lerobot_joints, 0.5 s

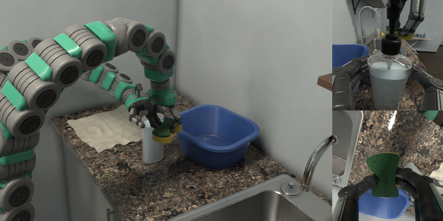R joints -13 4 9 19 -21 28 -105, 570 -219 1126, 13 -2 -99, -41 91 -7, 26, tips 0 -24 145, 12 19 146, -12 19 146. L joints -30 11 33 20 28 24 -25, 618 -86 1070, -3 -98 -18, -100 3 -1, 74, tips 0 49 146, 12 -42 146, -12 -42 146. Camera -149 -1174 1817, 53 71 -47, 81 -59 3
{"right_j1.pos": -13.5, "right_j2.pos": 3.8, "right_j3.pos": 9.3, "right_j4.pos": 19.1, "right_j5.pos": -20.6, "right_j6.pos": 28.1, "right_j7.pos": -105.0, "right_grip.pos": 20, "right_thumb_x.pos": 0.0, "right_thumb_y.pos": -23.6, "right_thumb_z.pos": 144.7, "right_index_x.pos": 11.5, "right_index_y.pos": 19.2, "right_index_z.pos": 145.8, "right_middle_x.pos": -11.5, "right_middle_y.pos": 19.0, "right_middle_z.pos": 145.8, "left_j1.pos": -29.8, "left_j2.pos": 10.6, "left_j3.pos": 32.8, "left_j4.pos": 19.5, "left_j5.pos": 28.0, "left_j6.pos": 23.8, "left_j7.pos": -24.9, "left_grip.pos": 58, "left_thumb_x.pos": 0.0, "left_thumb_y.pos": 48.7, "left_thumb_z.pos": 145.6, "left_index_x.pos": 11.5, "left_index_y.pos": -41.9, "left_index_z.pos": 146.4, "left_middle_x.pos": -11.5, "left_middle_y.pos": -42.2, "left_middle_z.pos": 146.4}

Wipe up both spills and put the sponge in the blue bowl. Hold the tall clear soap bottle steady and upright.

{"right_j1.pos": -18.2, "right_j2.pos": 8.8, "right_j3.pos": 10.0, "right_j4.pos": 13.4, "right_j5.pos": -20.2, "right_j6.pos": 28.2, "right_j7.pos": -115.1, "right_grip.pos": 8, "right_thumb_x.pos": 0.0, "right_thumb_y.pos": -12.1, "right_thumb_z.pos": 140.7, "right_index_x.pos": 11.5, "right_index_y.pos": 10.7, "right_index_z.pos": 143.1, "right_middle_x.pos": -11.5, "right_middle_y.pos": 10.6, "right_middle_z.pos": 143.2, "left_j1.pos": -29.8, "left_j2.pos": 10.6, "left_j3.pos": 32.8, "left_j4.pos": 19.5, "left_j5.pos": 28.0, "left_j6.pos": 23.8, "left_j7.pos": -24.8, "left_grip.pos": 47, "left_thumb_x.pos": 0.0, "left_thumb_y.pos": 35.9, "left_thumb_z.pos": 145.1, "left_index_x.pos": 11.5, "left_index_y.pos": -30.1, "left_index_z.pos": 145.6, "left_middle_x.pos": -11.5, "left_middle_y.pos": -30.3, "left_middle_z.pos": 145.6}
